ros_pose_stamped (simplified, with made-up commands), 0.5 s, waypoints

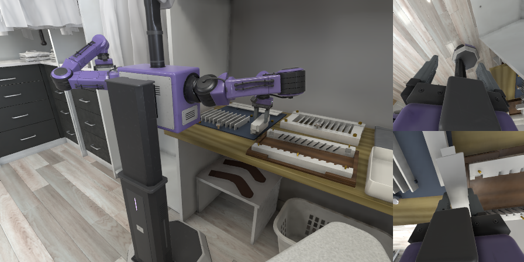R 442 -341 109, 3 0 -100, 0 -100 0, 44. L 147 535 290, 0 0 -100, 77 -64 0, 94. Base. Camera -644 -689 528, 75 53 -40, 57 -82 -2
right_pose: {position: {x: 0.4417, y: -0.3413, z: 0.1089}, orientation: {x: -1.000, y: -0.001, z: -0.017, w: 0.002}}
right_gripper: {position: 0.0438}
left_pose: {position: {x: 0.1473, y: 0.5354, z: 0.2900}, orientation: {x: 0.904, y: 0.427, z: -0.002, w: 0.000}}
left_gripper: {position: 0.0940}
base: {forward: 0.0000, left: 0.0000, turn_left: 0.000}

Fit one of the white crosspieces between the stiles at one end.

right_pose: {position: {x: 0.3712, y: -0.4007, z: 0.0929}, orientation: {x: -1.000, y: 0.010, z: -0.021, w: 0.001}}
right_gripper: {position: 0.0338}
left_pose: {position: {x: 0.1473, y: 0.5356, z: 0.2899}, orientation: {x: 0.905, y: 0.426, z: -0.002, w: 0.000}}
